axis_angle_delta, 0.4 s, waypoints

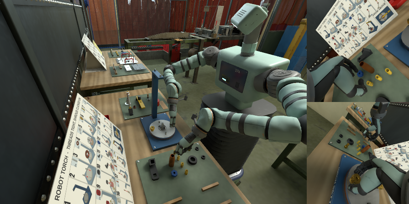R 459 3 59, -1 -1 -100, 49 87 -1, 32, tips 13 18 104, 20 62 105, 5 62 105. L 514 227 85, 0 0 -100, -98 -19 0, 12, tips 14 -22 90, 14 -56 91, 5 -37 62. Base. Camera 781 569 624, -28 -79 -55, -95 32 1

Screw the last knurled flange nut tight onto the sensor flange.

right position: 0.0 0.1 0.1; rotation: 0.35 0.02 0.94 2.4; gripper: 2.8; thumb: 0.0 0.2 0.0; index: 0.0 -0.2 0.0; middle: 0.0 -0.4 0.0
left position: 0.0 0.0 0.0; gripper: 1.2; thumb: 0.0 0.0 0.0; index: 0.0 0.0 0.0; middle: 0.0 0.1 0.0
base: 0.0 0.0 0.0
